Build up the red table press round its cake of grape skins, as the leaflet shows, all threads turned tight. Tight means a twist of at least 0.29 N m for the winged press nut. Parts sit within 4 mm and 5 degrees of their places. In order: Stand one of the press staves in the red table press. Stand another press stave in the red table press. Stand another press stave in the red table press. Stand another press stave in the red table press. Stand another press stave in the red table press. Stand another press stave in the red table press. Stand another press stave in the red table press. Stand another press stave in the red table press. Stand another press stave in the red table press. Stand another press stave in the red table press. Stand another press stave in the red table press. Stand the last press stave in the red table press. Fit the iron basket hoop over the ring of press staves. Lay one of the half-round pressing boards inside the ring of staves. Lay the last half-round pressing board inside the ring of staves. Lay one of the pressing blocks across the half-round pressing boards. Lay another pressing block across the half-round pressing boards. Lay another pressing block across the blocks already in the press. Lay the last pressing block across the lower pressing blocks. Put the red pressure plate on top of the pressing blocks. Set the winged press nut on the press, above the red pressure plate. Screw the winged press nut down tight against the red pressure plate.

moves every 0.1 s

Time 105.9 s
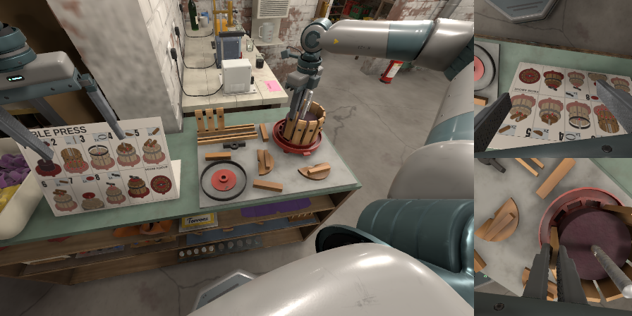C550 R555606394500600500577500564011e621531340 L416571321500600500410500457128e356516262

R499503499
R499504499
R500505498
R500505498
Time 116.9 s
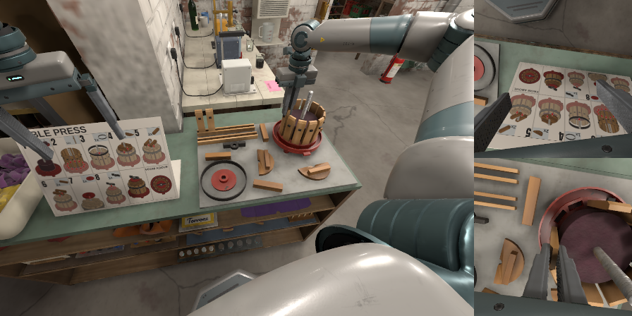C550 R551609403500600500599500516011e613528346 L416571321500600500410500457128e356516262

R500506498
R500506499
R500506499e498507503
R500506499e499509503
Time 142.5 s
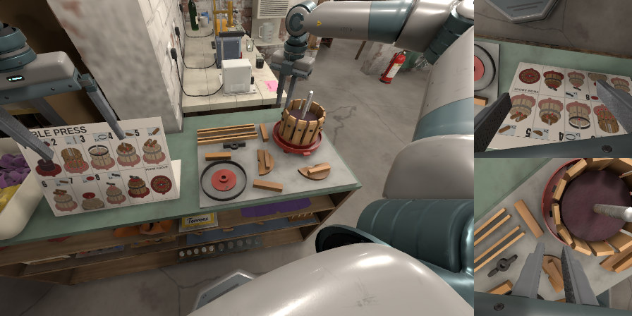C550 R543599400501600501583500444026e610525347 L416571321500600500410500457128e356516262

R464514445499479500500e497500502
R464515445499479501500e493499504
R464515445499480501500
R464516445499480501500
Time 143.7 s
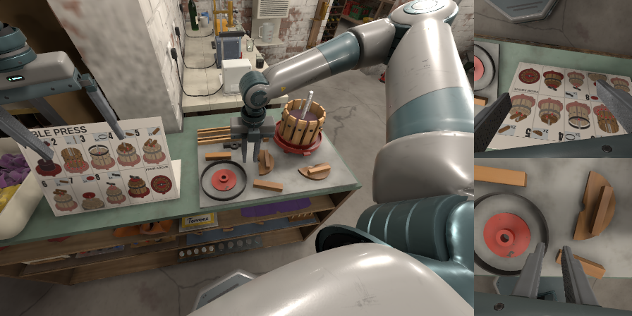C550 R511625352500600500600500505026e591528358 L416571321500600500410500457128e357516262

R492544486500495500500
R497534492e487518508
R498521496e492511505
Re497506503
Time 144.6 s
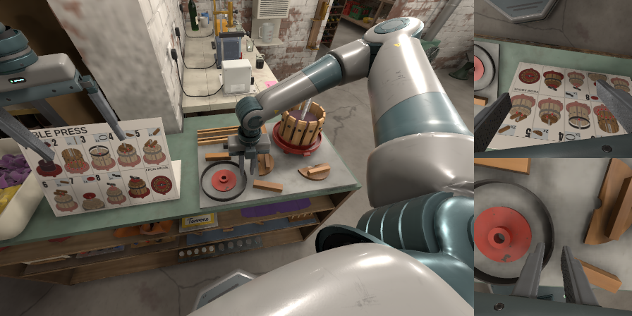C550 R509638349500600500600500508026e586536362 L416571321500600500410500457128e356516262

hold
hold
R501499500
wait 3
R500503499
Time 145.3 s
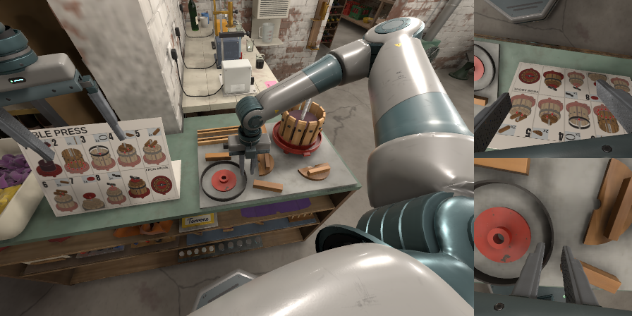C550 R509638350500600500600500508026e586536361 L416571321500600500410500457128e356516262

R500508499
R500516499
R499521499
R500521499
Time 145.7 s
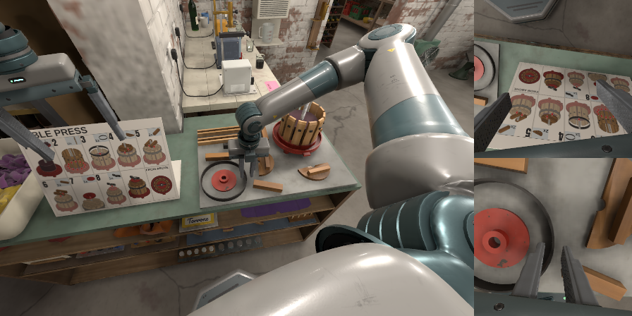C550 R509643350501600500600500508026e585539362 L416571321500600500410500457128e356516262

R500516499e495507503
R500509499e496503502
hold
hold
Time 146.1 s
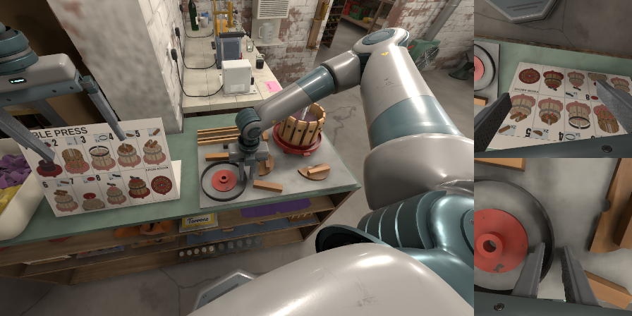C550 R509647350500600500600500508026e584541363 L416572321500600500410500457128e356516262

R500499499500500500474
R500499499
hold
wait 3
R500493499
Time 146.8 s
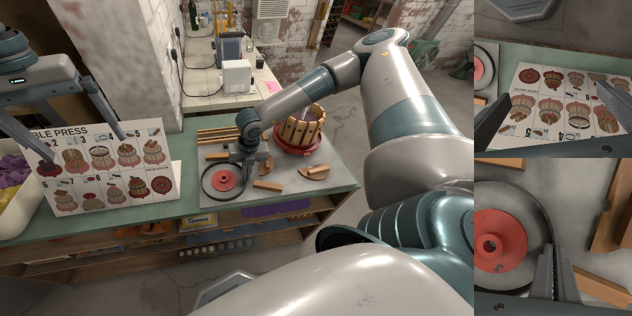C550 R509647350500600500600500508003e584541363 L416572321500600500410500457128e356516262

R500485499
R500470499
R499455498
R500442499e514468490
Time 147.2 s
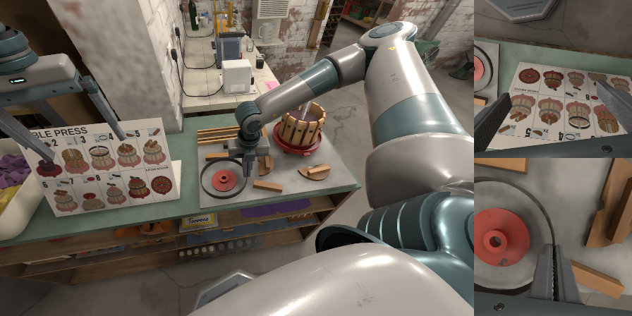C550 R509639350501600500600499508003e585537362 L416572321500600500410500457128e356516262

R502435500500501501500e516464487
R506432502500504501500e520465484
R511432504500506501500e525469482
R518435508500510501500e530473479
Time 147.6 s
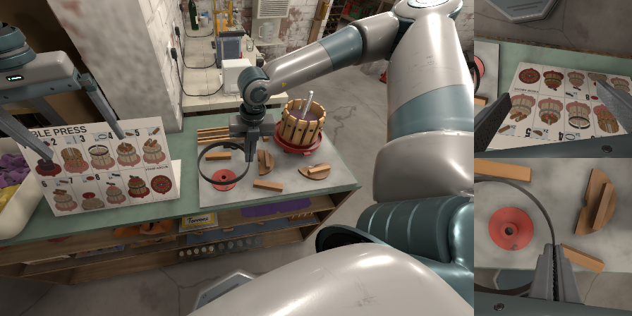C550 R511616351501600500600499505003e592524357 L416571321500600500410500457128e357516262

R525439512500513501500e535479477
R533444516500517501500e540486474
R540450520500520500500e543493473
R546458523500523500500e543501473
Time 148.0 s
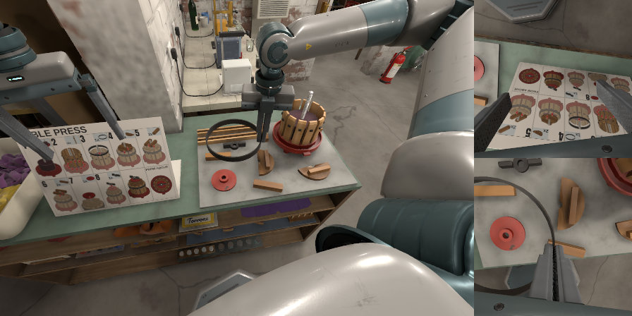C550 R521597356500600500599500487003e605518348 L416571321500600500410500457128e356516262

R551465525500525500500e545507472
R554471527501527500500e542512473
R556475528501528500500e539513473
R557477528501529500500
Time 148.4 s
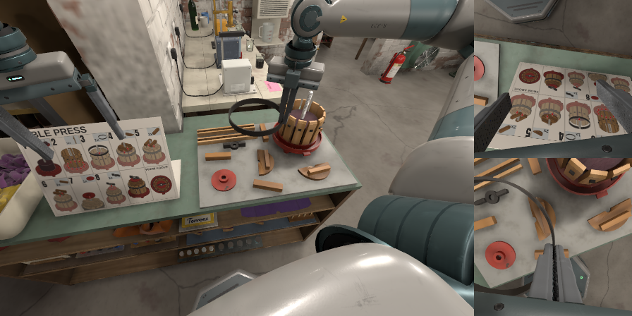C550 R538587365500600500591500458003e619521338 L416571321500600500410500457128e356516262

R557477529501529500500
R557478529501529500500
R558481529501529500500
R558489530501529500500
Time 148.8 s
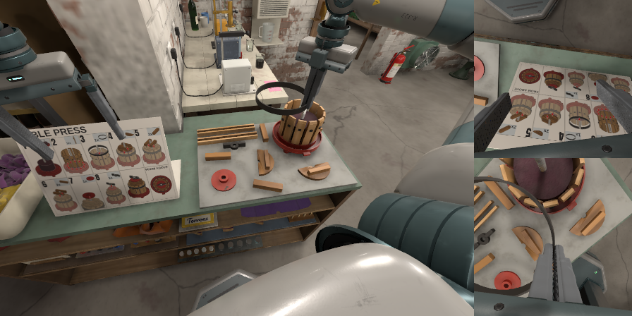C550 R558580375500600500572500431003e629527331 L416571321500600500410500457128e356516262

R558500529501529500500
R551519526501526500500e517520485
R542536521501521500500
R528548514502514500500
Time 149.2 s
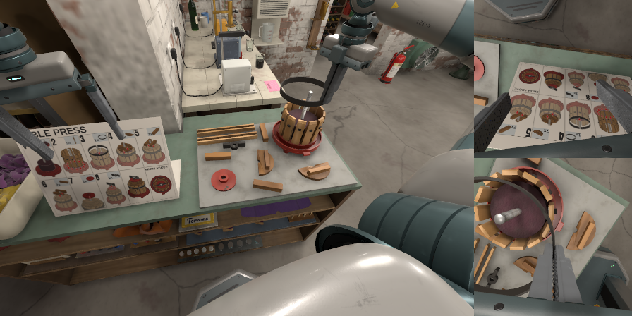C550 R575584384499600500548500412003e635534325 L416571321500600500410500457128e356516262

R515551508502508499500
R506543503
R502529500
R500515499
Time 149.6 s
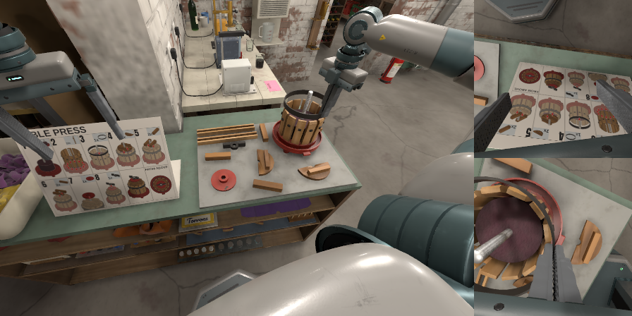C550 R579600386500600500542500409003e637540324 L416571321500600500410500457128e356516262

hold
hold
R500499499501500501500
hold
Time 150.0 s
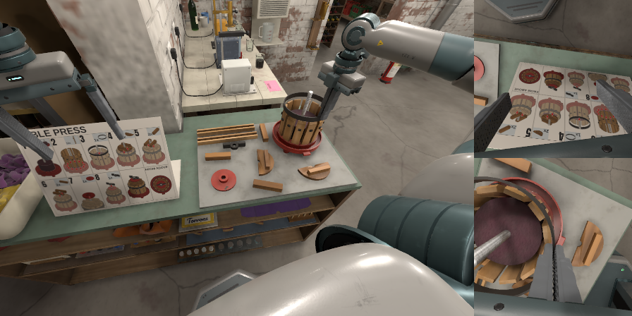C550 R579602386500600501542500409003e638540324 L416571321500600500410500457128e356516262

hold
R499498499
R499499499500500500500
R499501499499500500500
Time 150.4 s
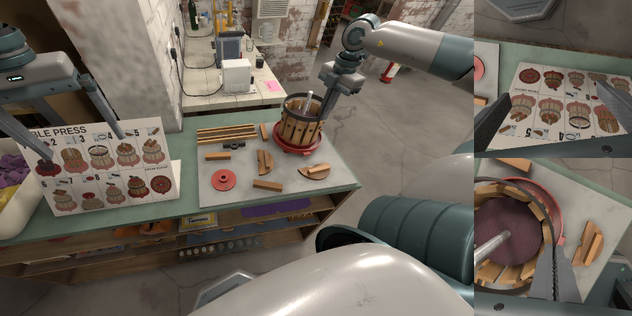C550 R579602386500600500541500409003e638541324 L416571321500600500410500457128e356516262

R499502499498500499500
R499502499498500499500
R499502499498500499500
R499502499497500499500
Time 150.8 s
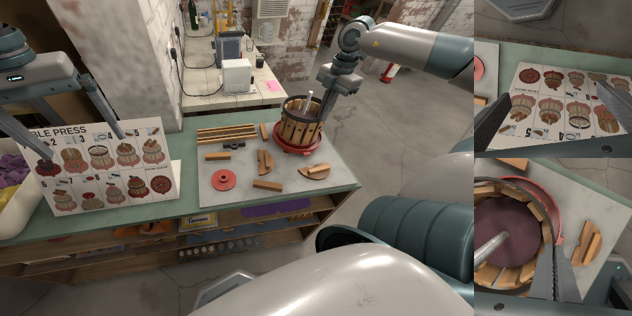C550 R579604386501600496541496409003e636539325 L416571321500600500410500457128e356516262

R499501499497500499500
R499501500497500498500
R499501500
R499500500498500499500
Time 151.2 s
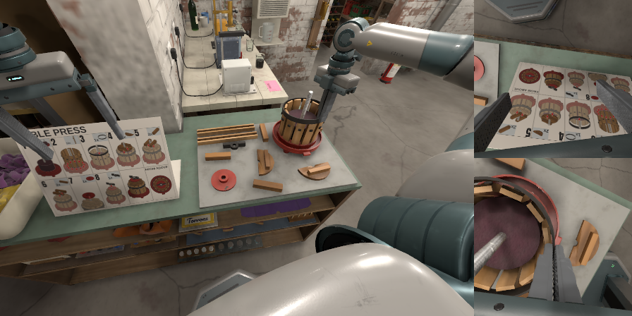C550 R579605386503600492541492409003e634538328 L416571321500600500410500457128e356516262

R499500499498500499500
R499500499497500499500
hold
R499499499499500499500
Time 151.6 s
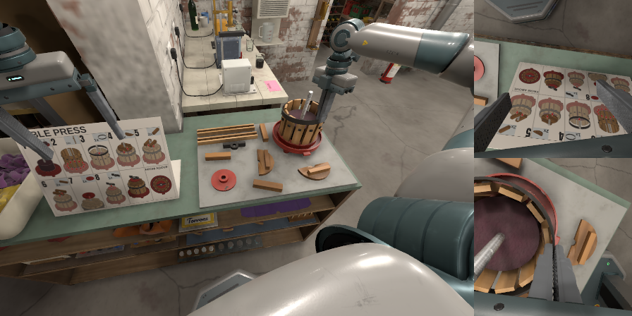C550 R579605386504599488541488410003e632537330 L416571321500600500410500457128e356516262

hold
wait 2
R500498499
hold
R500499499500500500510
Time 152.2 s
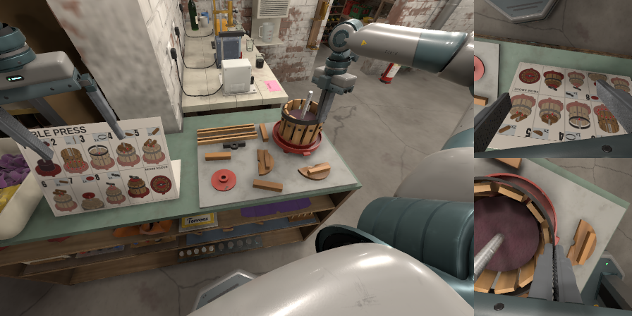C550 R579606386505599488541487410003e632536330 L416571321500600500410500457128e356516262

hold
hold
hold
R500492498
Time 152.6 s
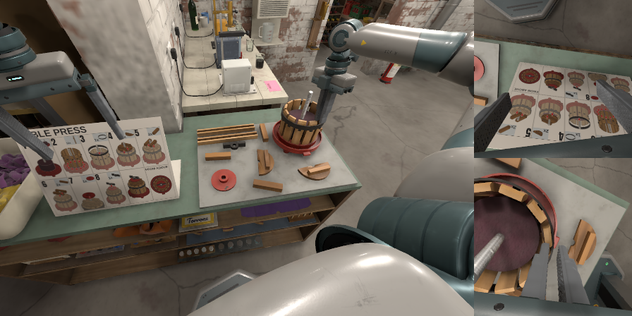C550 R579606387505599488541487410013e632536330 L416571321500600500410500457128e356516262

R500480498
R499476489501502500500
R497485474503504501500
R497500458505506501525
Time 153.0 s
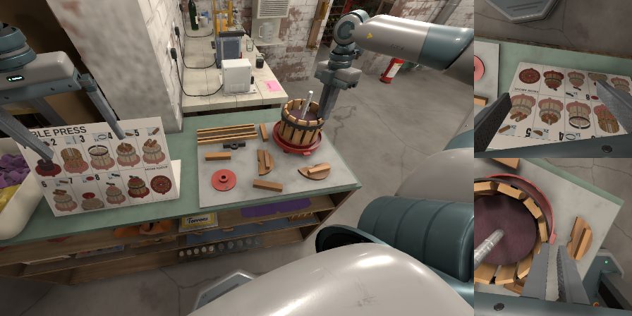C550 R579600383505599489540488409013e634537328 L416571321500600500410500457128e356516262

R497515448506507502500
R497526444506508502500
R496535446505508502500
R496543452504507502500
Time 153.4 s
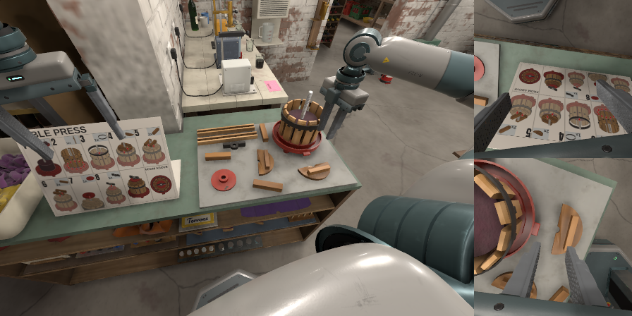C550 R577607367502600496532496405038e643548317 L416571321500600500410500457128e356516262

R496550460503506502500
R497554470502504502500
R498554480
R499547488501501501500
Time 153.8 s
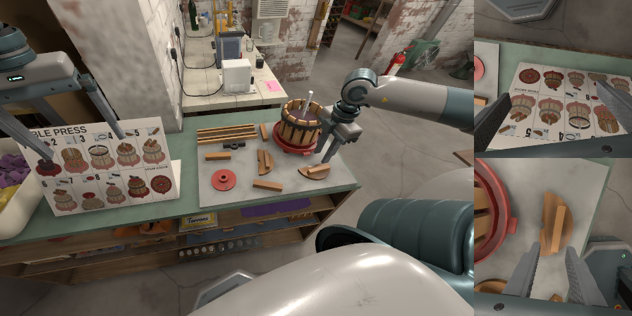C550 R577625356500600499526499404038e647555309 L416571321500600500410500457128e356516262

R499535494
R499521497
R500510498
R500503499
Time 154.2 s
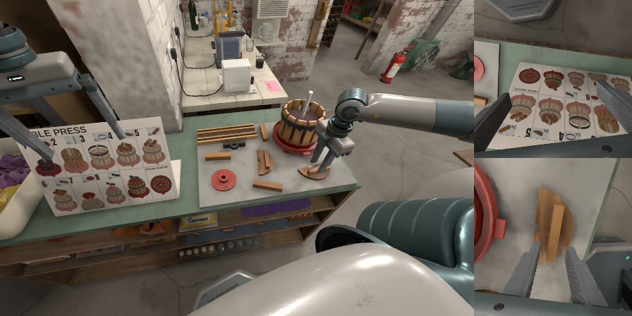C550 R576635354500600500526500403038e647555309 L416571321500600500410500457128e356516262

hold
hold
R499502499
R499507499
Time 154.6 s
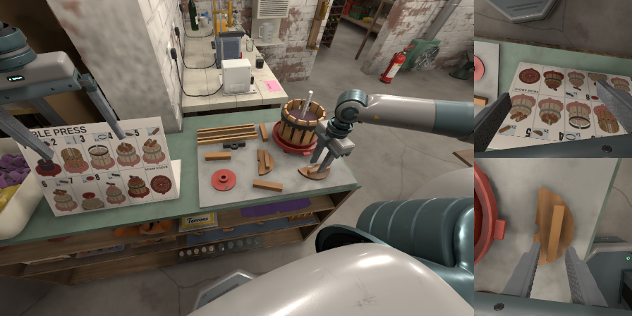C550 R576636355500600500526500403038e647555309 L416571321500600500410500457128e356516262

R499515499
R499520499
R499520499
R499515499
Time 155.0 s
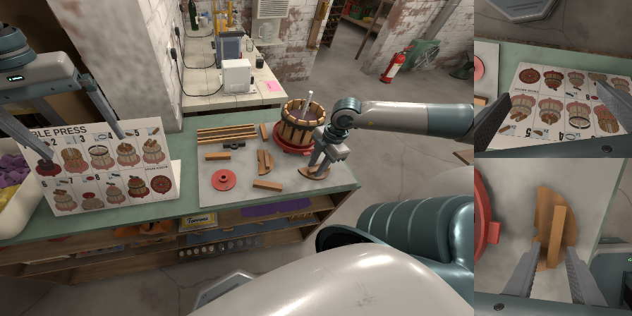C550 R576642355500600500526500403038e646555310 L416571321500600500410500457128e356516262

R500509499
hold
hold
R499499499500500500462
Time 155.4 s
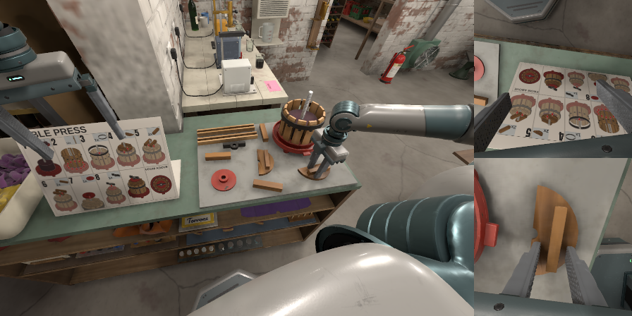C550 R576644355500600500526500403038e646555311 L416571321500600500410500457128e356516262

hold
hold
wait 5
R499499498
hold
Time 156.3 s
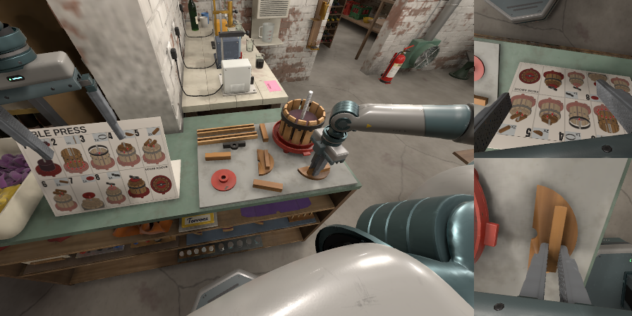C550 R576644355500600500526500403015e646554311 L416571321500600500410500457128e356516262

hold
hold
R500492498
R500485498
R500470499
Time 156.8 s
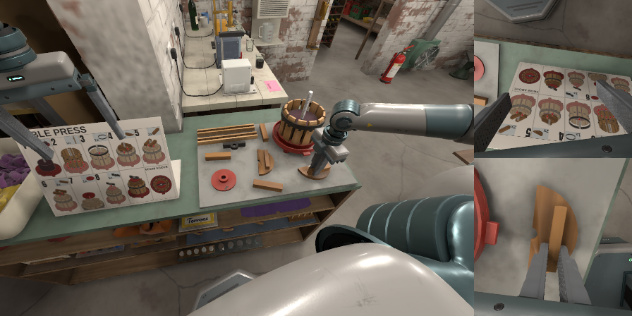C550 R576643354500600500526500403015e646555310 L416571321500600500410500457128e356516262

R500457500
R499444501
R498438503
R497435508500501499500
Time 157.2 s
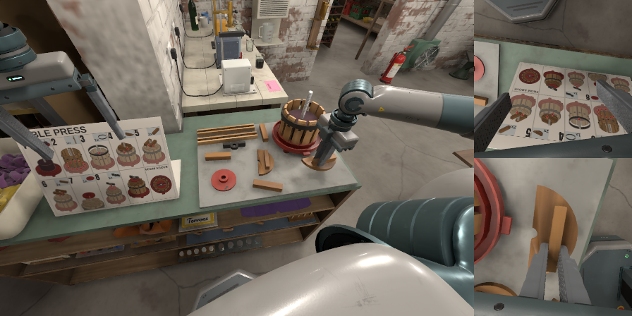C550 R576626355499600500526500403015e647555308 L416571321500600500410500457128e356516262

R496436514
R493439523500502499500
R491444532500502500500
R488454542500503500500
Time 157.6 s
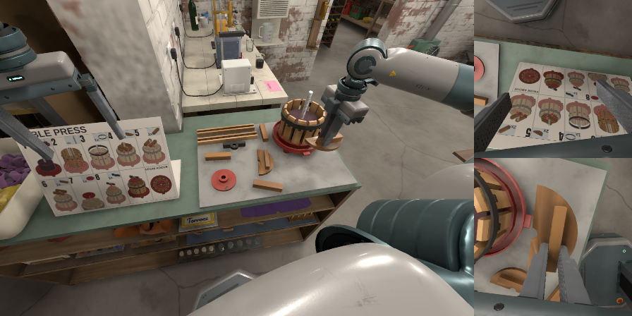C550 R574606362500600500524500403015e644549315 L416571321500600500410500457128e356516262

R486465550500504500500
R484476556501505500500
R484485558501505500500e468475538
R486494553e470478533
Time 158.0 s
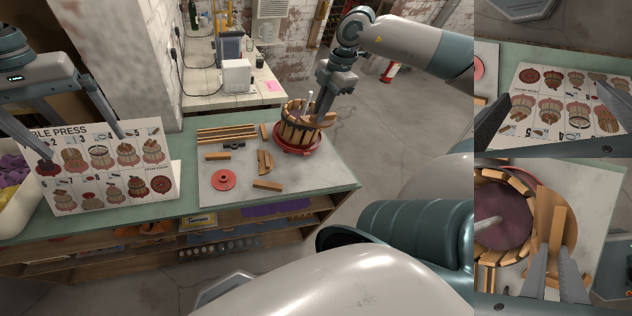C550 R569597380500600499519499402015e635540327 L416571321500600500410500457128e356516262

R488501544501503499500
R492507529
R496511516
R498509507
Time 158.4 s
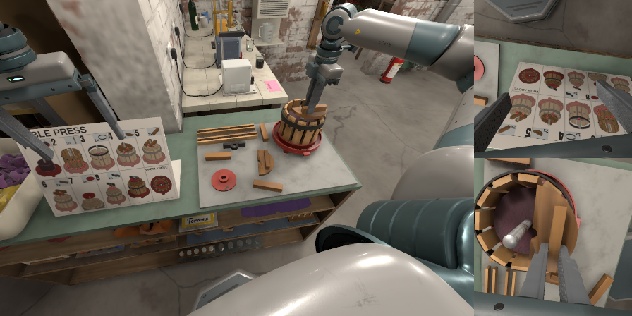C550 R566598392500600499517499401015e628537334 L416571321500600500410500457128e356516262

hold
R500501499
hold
hold
R499499500
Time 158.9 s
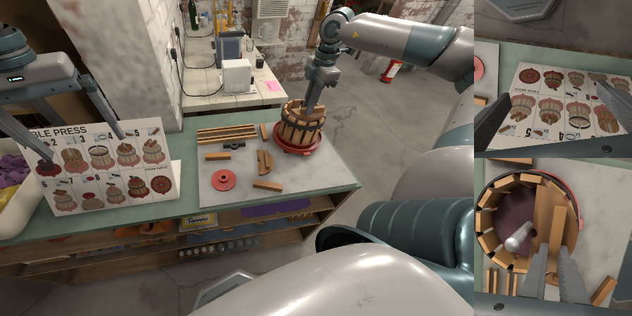C550 R566600393500600500517500401015e628537335 L416571321500600500410500457128e356516262

R499499502
R498500504
R498500505501501500500
R498501505
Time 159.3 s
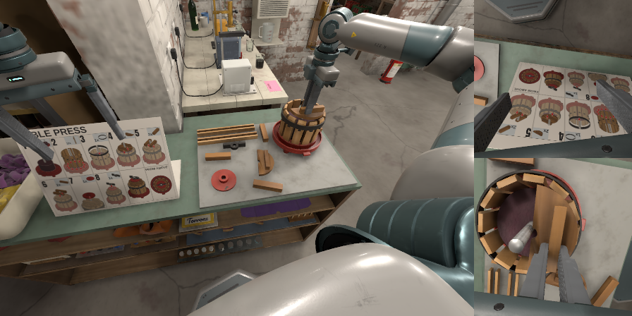C550 R566601395500600500516500401015e627537335 L416571321500600500410500457128e356516262

R498502504
R499504502
R499505500
R500506499
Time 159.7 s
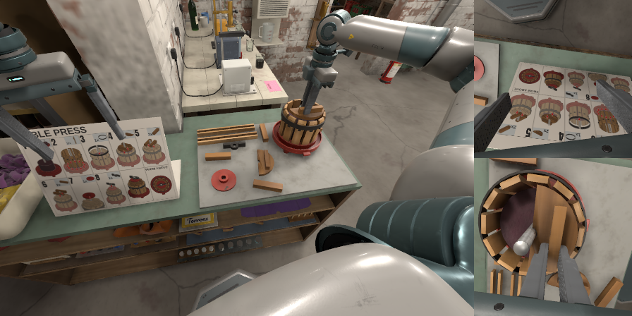C550 R566602396500600500516500401015e626537336 L416571321500600500410500457128e356516262

R500506498
R500506498
R499506498
R499506499
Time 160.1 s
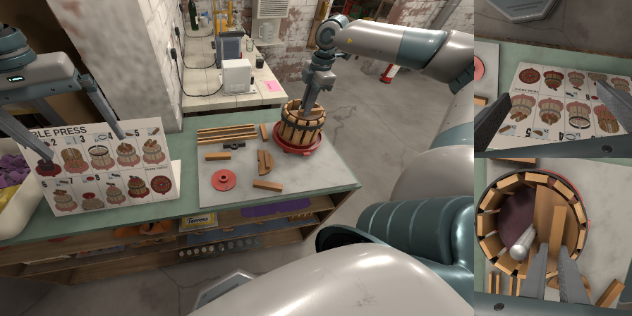C550 R566605396500600500516500401015e627538336 L416571321500600500410500457128e356516262

R500506499
R500506499
R500506499
R500506498
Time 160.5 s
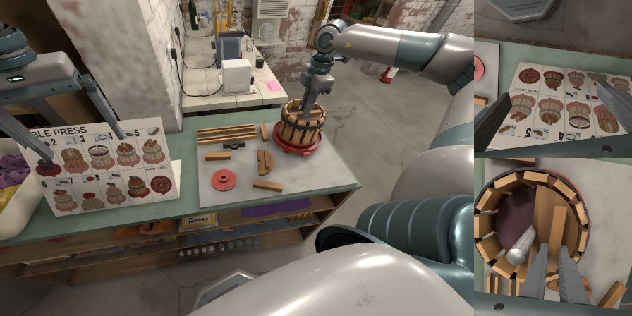C550 R566607396500600500516500401015e627539336 L416571321500600500410500457128e356516262

R499505498
R499505499
R499505499
R500506499
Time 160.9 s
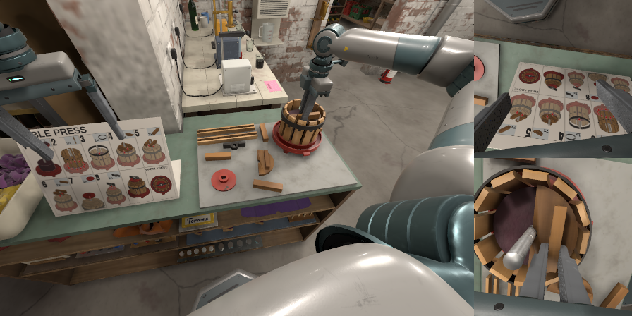C550 R566610396500600500516500401015e627539336 L416571321500600500410500457128e356516262

R500506498
R500506498
R499506499
R499505499
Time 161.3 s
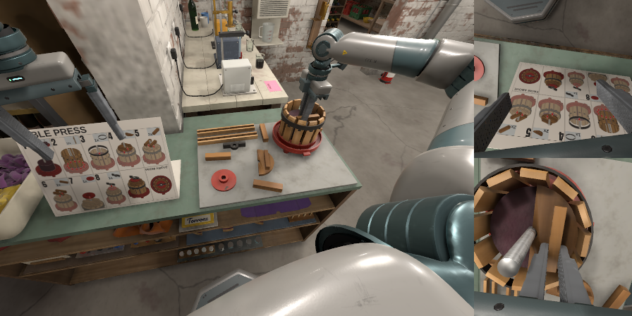C550 R566612396500600500516500401015e627540336 L416571321500600500410500457128e356516262

R499503499
R500501499
hold
hold
R500500499500500500510
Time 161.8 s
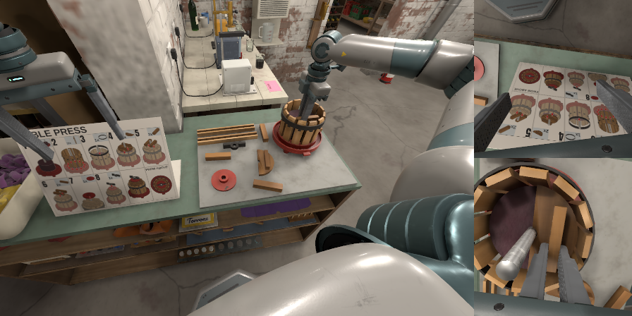C550 R566613396500600500516500401015e627540337 L416571321500600500410500457128e356516262

R500500499500500500508
hold
hold
R499494498
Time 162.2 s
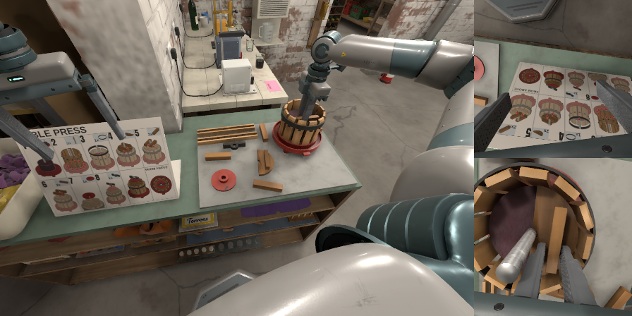C550 R566614396500600500516500401023e626540336 L416571321500600500410500457128e356516262

R499482498
R498469497500498500500
R494457493500493500500e497487501
R486457486500484500515e495484502
